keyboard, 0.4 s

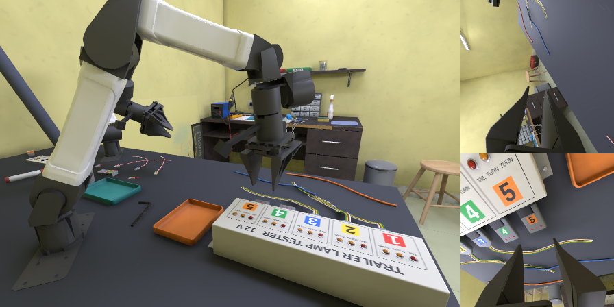R 69 202 434, 14 98 10, -77 5 64, 49. L -199 136 683, 92 40 2, -39 89 25, 25. Camera 279, -1 30 96, 100 2 0

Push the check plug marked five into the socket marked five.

R> d10 r8 w21 k3 e16 l2
